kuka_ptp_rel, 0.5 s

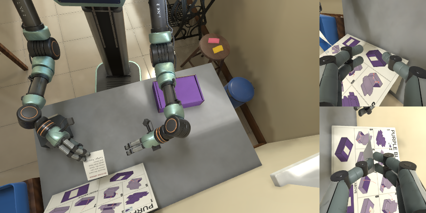R joints 22 -2 80 63 -56 -53, 681 -50 213, 61 75 -23, 31 3 95, 0, tips 0 -6 145, 12 8 146, -12 8 146. L joints 42 6 59 48 -89 -73, 671 128 163, 19 -67 -71, -20 69 -70, 33, tips 0 25 145, 12 -25 147, -12 -24 147. Torso joints 751. Base. Camera 738 153 895, -32 13 -94, 10 99 11

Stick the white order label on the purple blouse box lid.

R: PTP_REL {A1 0.14, A2 0.05, A3 -0.29, A4 0.13, A5 0.05, A6 -0.11}
L: PTP_REL {A1 0.18, A2 -0.06, A3 -0.38, A4 -0.08, A5 0.11, A6 -0.11}
L: GRIP(33.0)
SET_base({forward -60.0, left 84.5, turn_left 0.01})
